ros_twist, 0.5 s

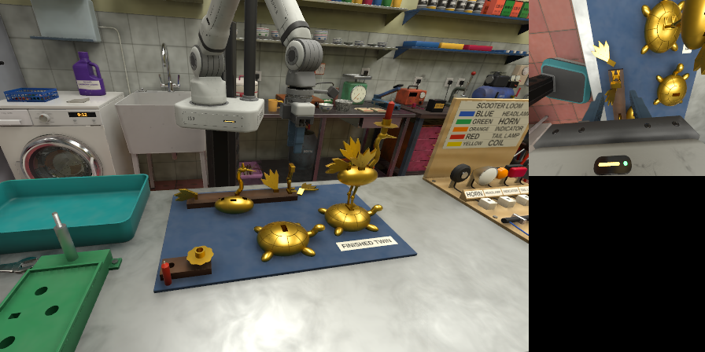R 460 365 177, 1 0 -100, 95 31 1, 46. Camera 1118 340 408, -89 -7 -45, -11 99 5

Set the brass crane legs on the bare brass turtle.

twist: {linear: {x: 0.000, y: 0.001, z: -0.032}, angular: {x: -0.01, y: 0.00, z: 0.00}}
gripper: {position: 0.046}
